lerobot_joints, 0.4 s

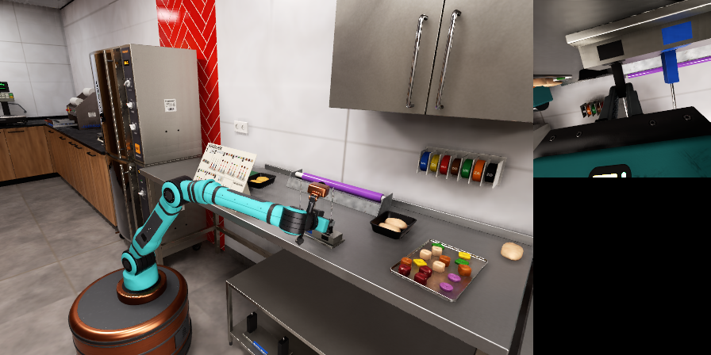R joints 66 34 60 71 74 -89, 651 -808 86, 93 15 -34, -16 99 0, 15. Base. Camera -132 -1538 602, 53 79 -31, 83 -55 1
{"j1.pos": 65.5, "j2.pos": 33.9, "j3.pos": 59.8, "j4.pos": 70.6, "j5.pos": 74.1, "j6.pos": -88.6, "grip.pos": 13, "forward.pos": 0.0, "left.pos": 0.0, "turn_left.pos": 0.0}

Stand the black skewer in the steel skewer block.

{"j1.pos": 65.6, "j2.pos": 33.9, "j3.pos": 60.4, "j4.pos": 70.7, "j5.pos": 73.9, "j6.pos": -89.2, "grip.pos": 0, "forward.pos": 0.0, "left.pos": 0.0, "turn_left.pos": 0.0}
